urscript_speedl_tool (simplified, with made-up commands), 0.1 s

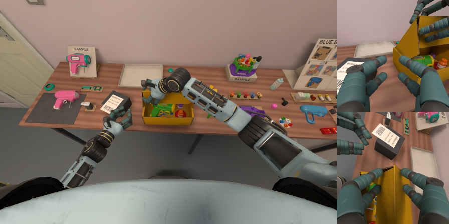R -98 512 395, -61 74 30, 1 -37 93, 32, tips 18 -26 130, 19 22 129, -19 27 130, -19 -31 130. L -206 570 327, 36 19 91, 93 -1 -36, 21, tips 19 19 131, 19 -19 131, -19 -19 131, -19 19 131. Base. Head 0 60. Camera 710, 0 87 50, 100 0 0

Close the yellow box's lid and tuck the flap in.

right: speedl(in_tool([-0.028, -0.071, 0.034, -0.40, -0.01, -0.32]), a=5)
right: rq_move(198)
right: set_thumb([0.000, 0.016, -0.007])
right: set_index([0.000, -0.013, -0.003])
right: set_middle([0.000, -0.011, 0.001])
right: set_ring([0.000, 0.015, -0.002])
left: speedl(in_tool([-0.025, -0.058, -0.022, -0.06, -0.06, 0.69]), a=5)
left: rq_move(206)
left: set_thumb([0.000, 0.000, 0.000])
left: set_index([0.000, 0.000, 0.000])
left: set_middle([0.000, 0.000, 0.000])
left: set_ring([0.000, 0.000, 0.000])
set_base([0.000, 0.000, 0.00])
set_head([0.00, 0.00])
